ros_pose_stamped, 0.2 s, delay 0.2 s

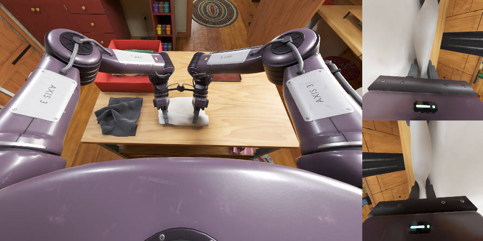R 399 -68 29, -64 15 -75, 76 0 -65, 15. L 402 70 29, -65 -14 -75, -76 0 65, 21. Base. Head 0 63. Camera 100 0 604, 46 0 -89, 0 -100 0
right_pose: {position: {x: 0.3994, y: -0.0677, z: 0.0294}, orientation: {x: -0.680, y: -0.643, z: 0.197, w: 0.294}}
right_gripper: {position: 0.0153}
left_pose: {position: {x: 0.4021, y: 0.0704, z: 0.0292}, orientation: {x: 0.679, y: -0.643, z: -0.198, w: 0.294}}
left_gripper: {position: 0.0214}
base: {forward: 0.0000, left: 0.0000, turn_left: 0.000}
head: {pan: -0.001, tilt: 1.100}

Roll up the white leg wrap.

right_pose: {position: {x: 0.4037, y: -0.0672, z: 0.0305}, orientation: {x: -0.663, y: -0.621, z: 0.247, w: 0.337}}
right_gripper: {position: 0.0133}
left_pose: {position: {x: 0.4049, y: 0.0702, z: 0.0301}, orientation: {x: 0.664, y: -0.622, z: -0.245, w: 0.335}}
left_gripper: {position: 0.0184}
base: {forward: 0.0000, left: 0.0001, turn_left: 0.000}
head: {pan: 0.000, tilt: 1.099}
